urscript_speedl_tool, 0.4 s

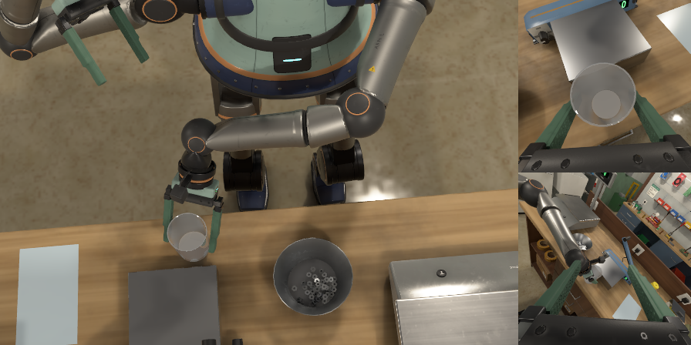R -276 1071 609, 50 44 -75, -64 -39 -66, 80. L -199 1403 408, -16 77 -62, -97 0 25, 80. Camera 2355, -4 93 36, 100 5 0

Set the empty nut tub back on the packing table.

speedl(in_tool([0.000, 0.000, 0.000, 0.00, 0.00, 0.00]), a=5) # right
rq_move(0) # right
speedl(in_tool([0.030, 0.002, -0.218, 0.00, 0.00, 0.00]), a=5) # left
rq_move(0) # left
